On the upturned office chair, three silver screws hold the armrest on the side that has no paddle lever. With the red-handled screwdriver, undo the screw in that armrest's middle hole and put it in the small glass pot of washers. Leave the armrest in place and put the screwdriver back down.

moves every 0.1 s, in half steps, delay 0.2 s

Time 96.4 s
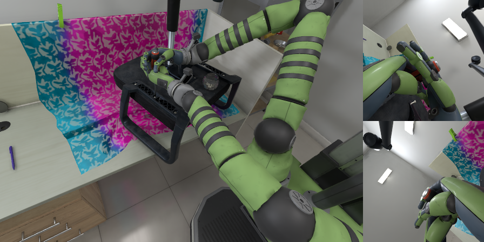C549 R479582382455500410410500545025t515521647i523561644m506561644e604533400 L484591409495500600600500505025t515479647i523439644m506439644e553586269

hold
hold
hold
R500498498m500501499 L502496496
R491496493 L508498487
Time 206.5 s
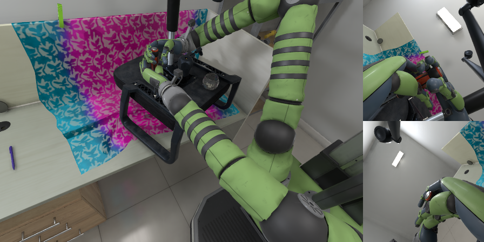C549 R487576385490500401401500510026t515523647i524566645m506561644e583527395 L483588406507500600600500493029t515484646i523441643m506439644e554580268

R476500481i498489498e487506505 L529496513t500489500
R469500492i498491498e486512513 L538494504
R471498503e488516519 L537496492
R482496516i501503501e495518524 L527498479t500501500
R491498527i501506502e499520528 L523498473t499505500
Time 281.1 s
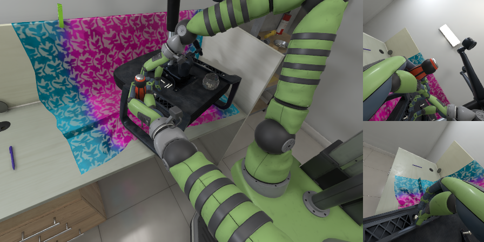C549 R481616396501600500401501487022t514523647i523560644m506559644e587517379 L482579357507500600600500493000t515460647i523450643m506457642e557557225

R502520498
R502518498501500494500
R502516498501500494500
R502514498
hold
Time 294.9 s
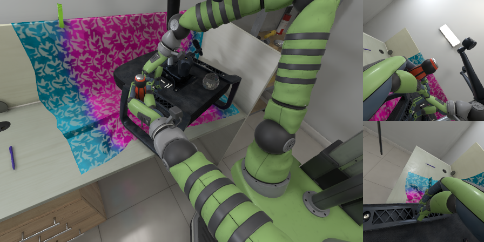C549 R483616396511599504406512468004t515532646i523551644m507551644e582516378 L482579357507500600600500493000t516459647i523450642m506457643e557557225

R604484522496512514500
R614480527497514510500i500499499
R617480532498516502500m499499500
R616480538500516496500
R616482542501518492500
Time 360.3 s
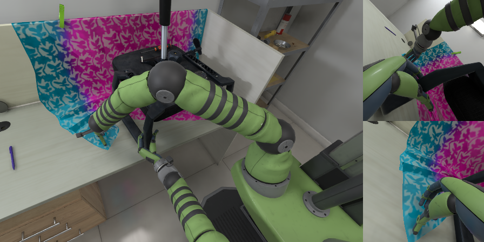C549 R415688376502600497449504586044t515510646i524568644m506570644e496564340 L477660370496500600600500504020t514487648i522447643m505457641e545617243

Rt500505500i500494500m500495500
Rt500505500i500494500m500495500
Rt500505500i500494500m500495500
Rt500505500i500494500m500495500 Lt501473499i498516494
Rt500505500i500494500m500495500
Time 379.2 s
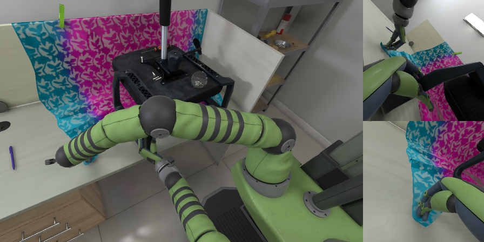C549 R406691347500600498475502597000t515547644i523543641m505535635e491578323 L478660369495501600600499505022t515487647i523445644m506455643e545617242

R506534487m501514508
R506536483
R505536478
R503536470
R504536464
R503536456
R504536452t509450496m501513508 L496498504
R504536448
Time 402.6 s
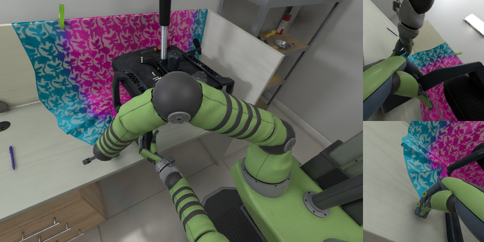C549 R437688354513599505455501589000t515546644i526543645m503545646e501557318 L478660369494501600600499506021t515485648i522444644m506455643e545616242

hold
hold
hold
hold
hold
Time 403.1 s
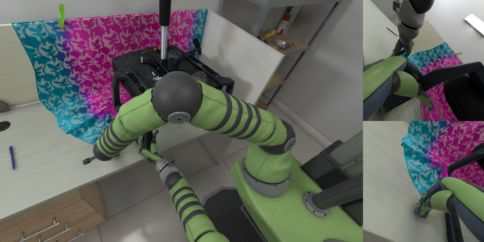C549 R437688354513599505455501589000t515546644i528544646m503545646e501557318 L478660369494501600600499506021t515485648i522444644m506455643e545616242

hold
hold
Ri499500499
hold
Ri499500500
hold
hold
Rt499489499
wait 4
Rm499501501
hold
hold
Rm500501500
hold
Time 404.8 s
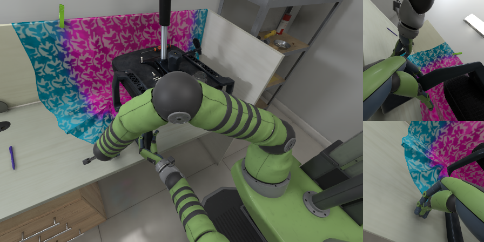C549 R437688354513599505454501589000t515546644i527544646m503545646e501557318 L478660369494501600600499506021t515485648i522444644m506455643e545616242

hold
hold
Ri501500500
Rm501501500
hold
Ri499500500
Ri499500500
hold
hold
hold
hold
hold
hold
hold
Lt502474500i497519493m500504498
hold
hold
hold
Rm499501500 Lt502475499
hold
hold
hold
hold
hold
Rm501500500
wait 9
Rt499489498i501500500
hold
hold
Ri499499500m499500501
hold
hold
Rm501500499
hold
Rt499487499
hold
Rt498488499i499499499
hold
hold
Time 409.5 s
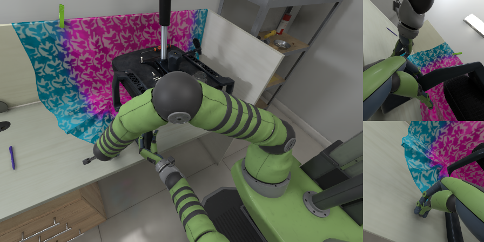C549 R437688354513599505455501589000t516547644i527545646m504546646e501557318 L478660369494501600600499506018t514483649i522444644m506455643e545616242

hold
hold
hold
hold
hold
Rt499488499 Lt501475498i498518493
hold
hold
hold
hold
hold
hold
hold
hold
hold
hold
hold
hold
hold
Lt502474499
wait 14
Lt503473500
hold
hold
hold
hold
hold
hold
hold
Rt498488498i500499500
hold
hold
hold
Rt498487499
hold
Ri499499500
hold
hold
Ri499499499
hold
hold
hold
hold
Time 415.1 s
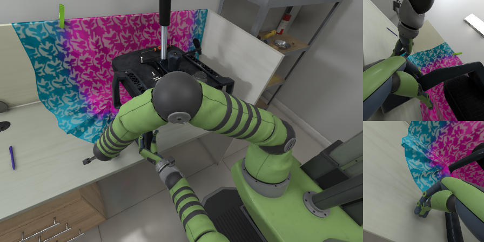C549 R437688354513599505455501589000t516548643i527545646m504547646e501557318 L478660369494501600600499506019t515484648i522444644m506455643e545616242

hold
hold
hold
hold
hold
hold
hold
hold
hold
hold
hold
hold
hold
hold
Rt499488498
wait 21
Rm501499499
hold
hold
R502490498m500499500 L506498497
R500482498m499500500 L515498492
R500474498t498476499i500508501m500509501 L524498487500500500500
R500472498t498458499i502526502m499524502 L530498481
R500470498t498451498i501534501m500534501 L537498478
R498470498t499462496i500526498m501524498 L543498475500498500500
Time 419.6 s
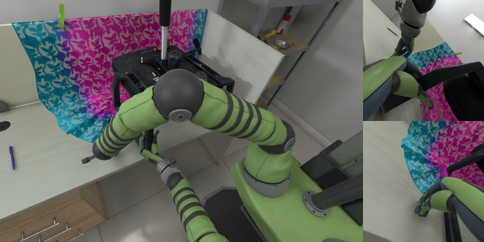C549 R436685354513599505454501589006t516536645i528556647m504558647e502555319 L480660368494501600600499506019t515482648i522443644m506454643e544615240

R496470498500500502500t499472495i499517497m502517497 L550498472
R496472498500498502500i496509498m501509498 L554498468500498502500
R494472499500498504500t499487496 L558498467500498502500
R494472501t500493498 L560498467
R492472501502496504500m501500500 L564496465
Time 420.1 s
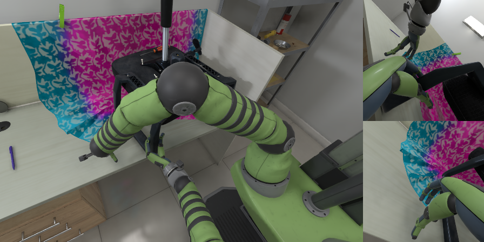C549 R435681354512599505454501589072t515500645i526587645m505587644e504552319 L487660365493500600600499507019t515482648i522442644m506453643e544613236

R492474503502496504500 L566496466500498500500
R490476503501496506500i499500500 L568496466
R489476505499496506500i499500499 L570496468
R487478505499496508500t500498499i499500499m500500499 L570496468500498502500
R485478504499494508500 L572496470
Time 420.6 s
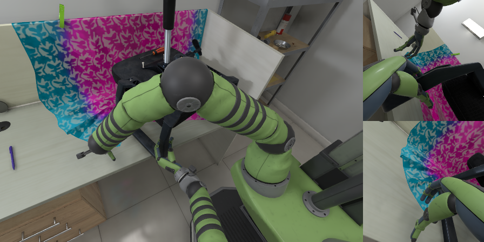C549 R433676354509599506452499588076t515496644i524587644m506588644e506549320 L499660359491500600600498509019t515482648i522442644m506453643e544610229

R485480504501494508500 L572496472
R485480504501494508500 L570496474500500502500
R485482506501494508500 L567496476500500502500
R485482506501494508500 L565496477
R485482506499494508500 L563496479500498502500
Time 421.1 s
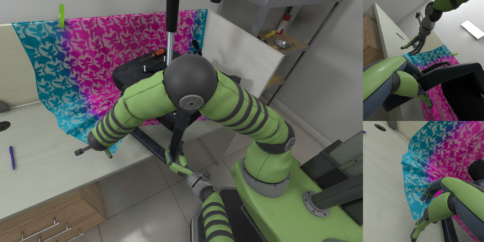C549 R430673355505600506449497586076t515496644i523587644m506588643e507548320 L509660355489500599599498511018t515481648i522443644m506453643e544609226

R485482506499494508500 L559496481
R485482506499494508500 L554496482
R485482506501494508500 L550496484e500494498
R487482505501494508500 L544496485e500490500
R490484503 L540496487e500492500
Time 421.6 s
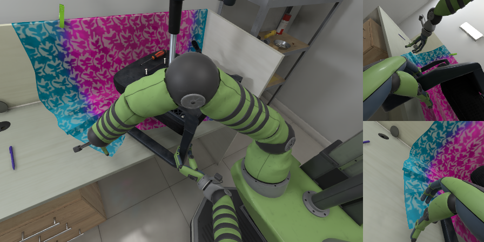C549 R425670357499600506446495584076t515496644i523587644m506588643e507547320 L519660352488500599599498512017t514481648i522443644m506454643e544609223

R494488501 L529496489e500498496
R496492502500498502500 Lt502477499i498520493
hold
R502496500 L511496493
hold
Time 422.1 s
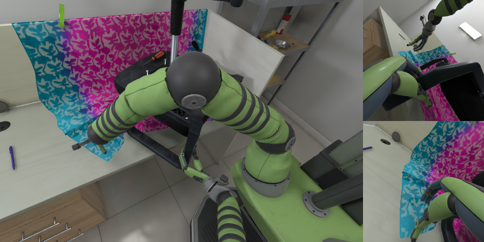C549 R423668357497600506444493583076t515496644i523587644m506588643e508546319 L523660352488500599599498512015t515479649i523443644m506454643e544609224

L511496493500498502500
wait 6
R504496498
hold
hold
R503512506498512500500
R505528513496524500500
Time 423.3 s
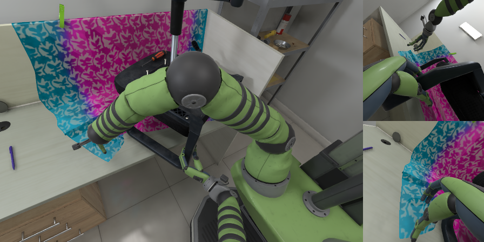C549 R423668357496600506444493583076t515496644i523587644m506588643e508546319 L523660352488500599599498512014t515478649i523443644m506454643e544609223

R504544519494534497500
R504552521492538497500
R504558521492538497500
R506564519492534497500
R504562515494526497500
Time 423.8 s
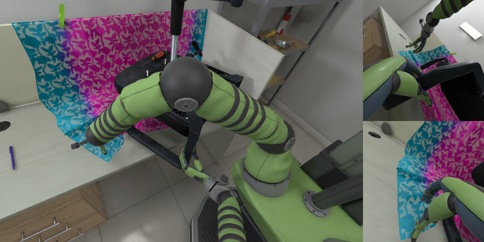C549 R424674359498600504456496590076t515496644i523587644m506588643e504551321 L524660352488500599599498512014t515478649i523443644m506454643e544609223

R505560509496516500500e470552513
R504550504
R504540500500504500500
R502524498
hold
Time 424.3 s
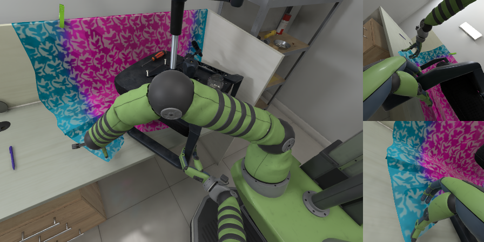C549 R424686362500600500471500596076t515496644i523587644m506588643e498560323 L524660352488500599599498512014t515478649i523443644m506454643e544609223

R502502500
hold
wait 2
R502500498
R502502498
hold
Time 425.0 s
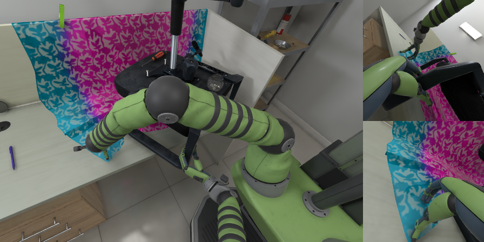C549 R424690362500600500472500596076t515496644i523587644m506588643e497563323 L524660352488500599599498512014t515478649i523443644m506454643e544609223

R504502500t500503500i500497500m500497500
Rt500505501i500495500m500495500 Lm500503499
Rt499505501i500495500m500495500
Rt499505501i500495500m500495500
Ri500495500m500495500
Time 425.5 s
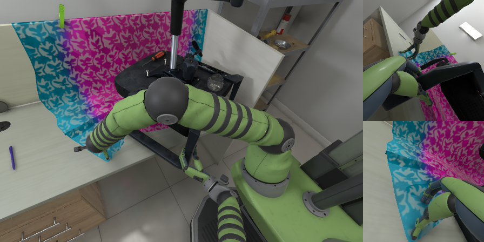C549 R424690362500600500472500596069t515500645i523583644m506584643e497564323 L524660352488500599599498512014t515478649i523443644m506454643e544609223

R502500498t500504500i500495500m500495500
R502502498t500504500i500495500m500495500
R502504498t500505500i500495500m500495500
Rt500505500i500495500m500495500
Rt500505500i500495500m500495500
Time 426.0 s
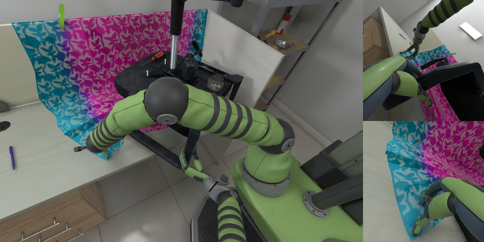C549 R424691362500600500472500596055t515506646i523576644m506576643e496564323 L524660352488500599599498512014t515478649i523443644m506454643e544609223

R504504500t500505500i500495500m500495500
Rt500505500i500495500m500495500
Rt501505500i500495500m500495500
Rt501505500i500495500m500495500
Rt501505500i500495500m500495500
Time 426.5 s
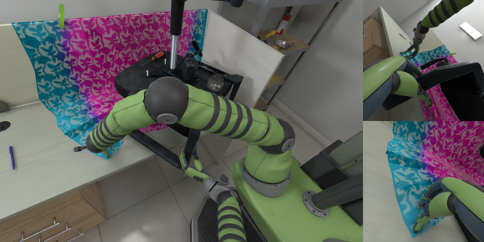C549 R424691362500600499472501596041t514512646i523567644m506568643e496564323 L524660352488500599599498512014t515478649i523443644m506454643e544609223

Rt500505500i500495500m500495500
Rt500505500i500495500m500495500
Rt500505500i500495500m500495500
Rt500505500i500495500m500495500
Rt500505500i500495500m500495500
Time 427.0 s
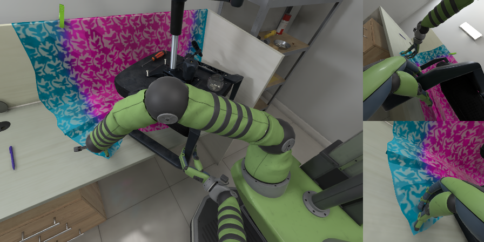C549 R424691362500600499472501596027t514517646i523558644m506559643e496564323 L524660352488500599599498512014t515478649i523443644m506454643e544609223

R504504500t501505500i500495500m500495500
Rt501505500i500495500m500495500
Rt501505500i500495500m500495500
Rt500505500i500495500m500495500
Rt500505500i500495500m500495500
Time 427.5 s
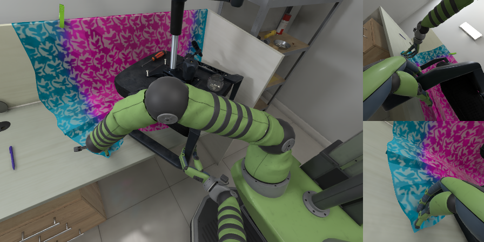C549 R424691362500600499472501596014t515521647i523550644m506551644e496564323 L524660352488500599599498512014t515478649i523443644m506454643e544609223

Rt500505500i500494500m500495500
Rt501505500i500494500m500495500
Rt501505500i500495500m500495500
Rt500505500
Rt500505500
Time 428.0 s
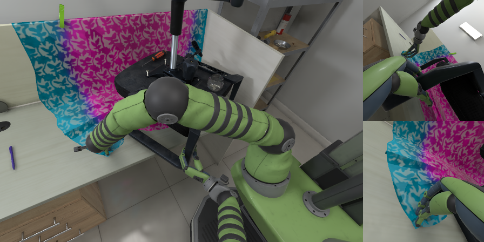C549 R424691362500600500472500596002t515525646i523541644m506543644e496564323 L524660352488500599599498512014t515478649i523443644m506454643e544609223

Rt500501500
Rt501515500i497492496m500496498
Rt502529497i494485491m500491495
Rt503540494i493482488m499489493
Rt503539494m499488493
hold
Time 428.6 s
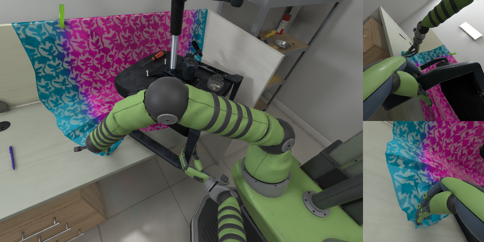C549 R424691362500600500472500596000t514530646i523537642m507541644e496564323 L524660352488500599599498512014t515478649i523443644m506454643e544609223

Rt505536493
hold
hold
Rt506535494m504488493
R504504498
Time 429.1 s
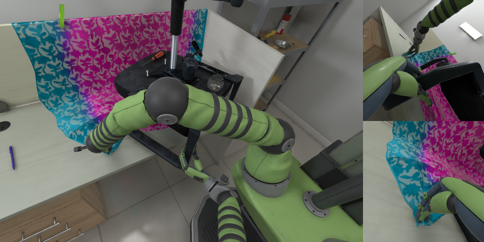C549 R424691362500600500472500596000t512534646i522537642m501541644e496564323 L524660352488500599599498512014t515478649i523443644m506454643e544609223

hold
Rt506535493
R502502498
R495490489500504500500
R486478478500508502500
R474474463500514502500
R465474452500516502500t506534494
R460482443500518500500t506533493
R459490441500520500500
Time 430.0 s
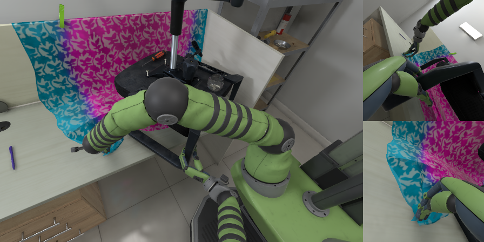C549 R421688359500600500476500597000t512539645i522536642m501543645e496565322 L524660352488500599599498512014t515478649i523443644m506454643e544609223

R459494439500520500500t505521493i495486492m501497498
R459496437500520500500
R457496437500520502500
R457498437500520500500
R457498437500520500500
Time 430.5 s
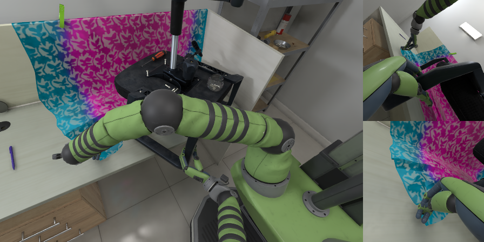C549 R413687348500600500489500599000t512554644i521535641m504531638e493573318 L524660352488500599599498512014t515478649i523443644m506454643e544609223

R459498439500520500500
R459498439500520500500t503479502i502509503m502513505
R461498441500520502500
R466498448500518502500
R473496457500514502500
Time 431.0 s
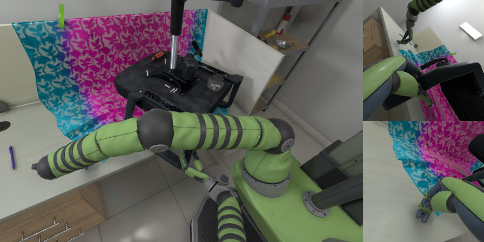C549 R405687337500600500501500600000t513552644i522538642m504533639e491584315 L524660352488500599599498512014t515478649i523443644m506454643e544609223

R485496470t499483501i501503502m500510507
R494496483i502503502
hold
Rt498484500i502503502
Rm499510507
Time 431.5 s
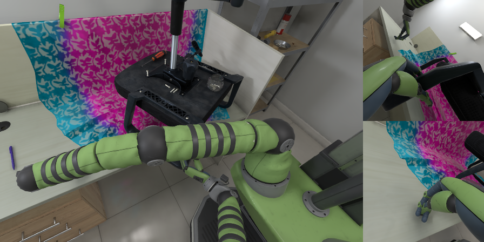C549 R400687329499600500510500600000t514550645i524541643m505533637e489597314 L524660352488500599599498512014t515478649i523443644m506454643e544609223

hold
Rt497486500i502502502
hold
Rt496487500
Ri501502501
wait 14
Rt497489499
Rm499509505
Ri501501501
Rt497489500m499508505
hold
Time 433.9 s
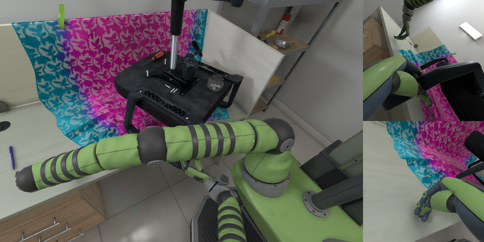C549 R400687329499600500510500600000t515545644i527543646m504537640e489597314 L524660352488500599599498512014t515478649i523443644m506454643e544609223

hold
hold
hold
hold
hold
hold
Ri499500500
hold
hold
Ri500500499
hold
hold
Rm499506504
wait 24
Rm499506503
Ri501500500m498506503 Lt501481499i497519494
R506488501t498485499i501505501m498510504 L507496493t501491500i499509498m500501500
R507478505500498500500t498473499i503522503m498523505 Lt500501500i500501500m500499500
R511468507t497456498i500541503m499541504 L505496493t500501500i500500499
R513462510500496500500t499462497i499533499m500531500 L503496494t500501500i500500499m500499499
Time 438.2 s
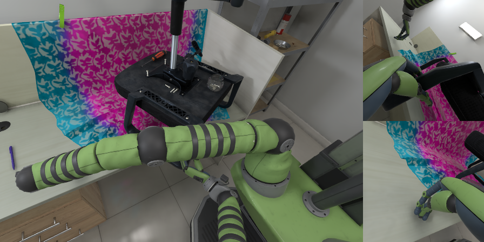C549 R400687329499600500510500600000t515541645i528547646m502544644e489596314 L524660351488500599599498512016t515478649i523442644m506453644e544609223

R515462510500496500500t500470496i497519497m501516498 L501496494t500502500i500500499m500498499
R515462512500496500500i497507497m503511498 L499496494t500504500i500498500m500497500
R516464514500494500500t500488497i497503498 L498496496t500514498i500488500m500484500
R516464516500494500500 L498498498t501523495i500481499m500476499
R520468518500492500500m501501499 L498498500t501522495i500481499m500473499
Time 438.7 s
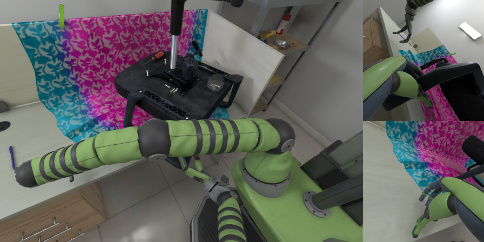C549 R402681331500600500508500600067t514502645i526586645m503582645e490588314 L524660351488500599599499512024t515482649i523438644m506449644e544609223

R522472523500492500500t500496499 L498498500t500518498i500484500m500475500
R523478525500492500500i499501500m501500500 L496498500t500515498i500487500m500481500
R525484527500492500500t501497500m501501500 L496498498t500506500m500490501
R525488529500492500500t501498500 L501498478t500504498
R525492531500492500500 L506498450t500499500
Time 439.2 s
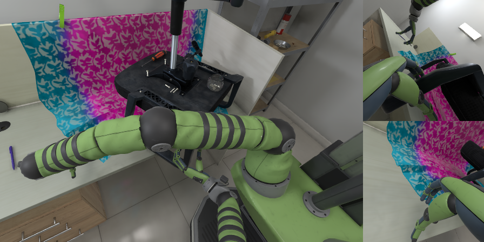C549 R405676335500600500502500600077t514495644i524587644m505587644e493576315 L523660351488500599599499512090t515515644i523409644m506409643e544609223

R525494531500490500500 L510498417t500498501
R525496531500490500500e508470517 L512498395498502502500t500496500
R525498531502490500500e508472517 L505498402493504511500t500496499
R525498531500490500500 L499496425487510525500
R525498531500490500500 L489498454482514534500
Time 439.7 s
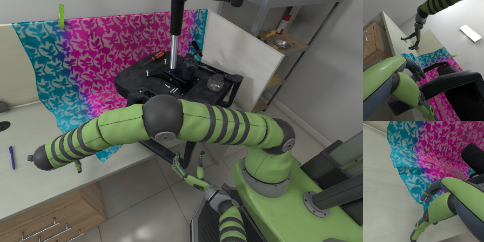C549 R409675340500600500497500600079t515494644i523587644m506588644e495570317 L523659341487501599599499513091t515513644i523407643m506408644e545607214

R525498531500492500500 L483498474479516540500
R527498531500492500500 L480498486477518542500
R525498531500492500500 L477498491477518544500
R525498531500490500500 L474498495477518544500
R525498531500490500500 L474500497477516544500
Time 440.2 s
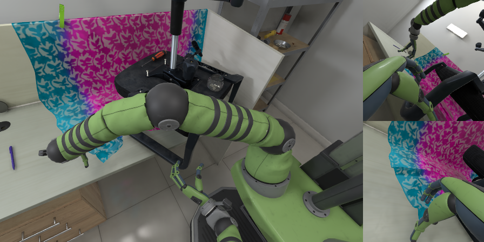C549 R413675347500600500490500600079t515494644i523587644m506588644e497564321 L521660331495511599598522502088t515511643i523407643m506408644e547598207

R525498531500490500500 L472498499477516544500e499460524
R525498529500490500500 L474498501475516543500
R525498529500490500500 L471498505475516543500
R523498527 L471498509475516543500
R518498520500494500500 L470498513477516544500
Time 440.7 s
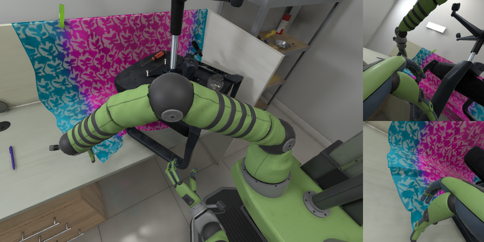C549 R417675352500600500484500599079t515494644i523587644m506588644e498560322 L517661330500525597588545488088t515511643i523407643m506408644e547592210

L470498515477516544500
L470500517477516544500
L472502519477518544500
L474504519477518544500
L475506521477518544500
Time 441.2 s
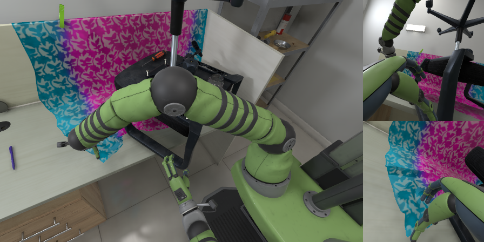C549 R420676356500600500480500598079t515494644i523587644m506588644e499557324 L510662333501542591568566469088t515511643i523407643m506408644e547585218

L475506521475518543500
L477508523475516543500
L475510523477516544500
L475510523477516544500
L475512521477518544500
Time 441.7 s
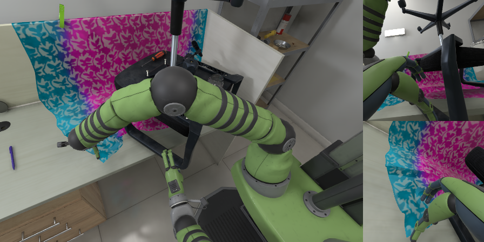C549 R420676356500600500480500598079t515494644i523587644m506588644e499557324 L505664336498555584546575452088t515511643i523407643m506408644e547582225

L477512522477518544500
L477512523477518544500
L477514525477518544500
L477514527477516544500
L478514530477516544500
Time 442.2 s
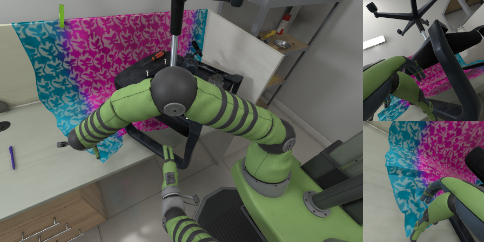C549 R420676356500600500480500598079t515494644i523587644m506588644e499557324 L499668340489566574515575435088t515511643i523407643m506408644e547580235

L480512532477516544500
L482514534475518543500
L483514538475518543500
L485514541473516543500
L487516545473516543500
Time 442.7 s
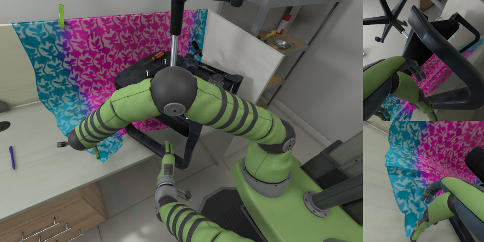C549 R420676356500600500480500598079t515494644i523587644m506588644e499557324 L494671345478572566490565425088t515511643i523407643m506408644e548579243

L490518547471514541500
L494518552471514541500
L496520554469512541500
L497520556469512541500
L499520556469512541500
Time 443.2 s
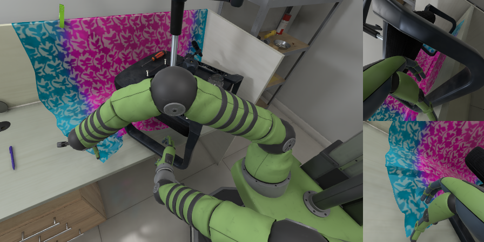C549 R420676356500600500480500598079t515494644i523587644m506588644e499557324 L490675353465576555466544417088t515511643i523407643m506408644e551578256

L502518555469512539500
L504516551472510537500
L507512547474510533500
L506510539478508530500
L505506527484506520500
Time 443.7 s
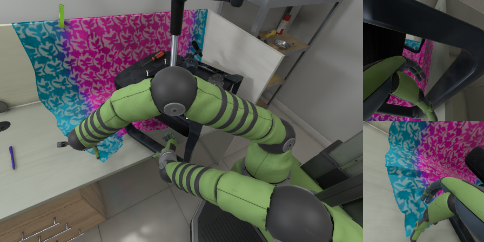C549 R420676356500600500480500598079t515494644i523587644m506588644e499557324 L489679364448574542450514414088t515511643i523407643m506408644e557577272

L504504517490502513500
hold
hold
hold
hold
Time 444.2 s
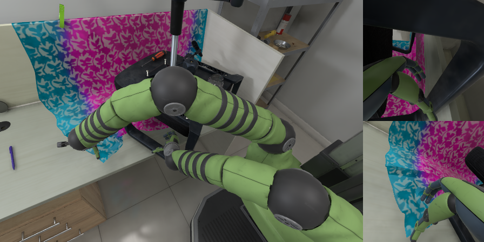C549 R420676356500600500480500598079t515494644i523587644m506588644e499557324 L489680368441572537447500415088t515511643i523407643m506408644e559577277

R505508507500504502500 L492502501502500496500
R509518513502506502500 L479508504505500495500
R510530515502508500500 L467514506505500491500
R508534515500508500500 L465518508505500491500
R509536513500508500500 L465520510505500493500
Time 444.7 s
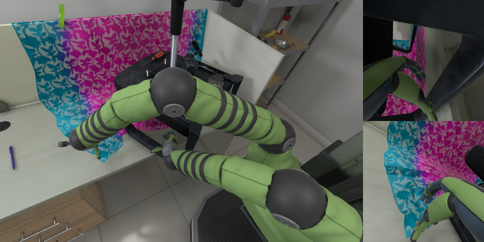C549 R420677357500600500482500598079t515494644i523587644m506588644e499558324 L487681368442572538447502415088t515511643i523407643m506408644e559578278

R507536513500508500500 L468522512505500495500
R507538509 L472524515
R505538507 L476526515502500498500t500498500i500504500m500503499
R504534502 L480526514t500496501i500506501m500505500
R504528500 L484522512t500496501m500505500
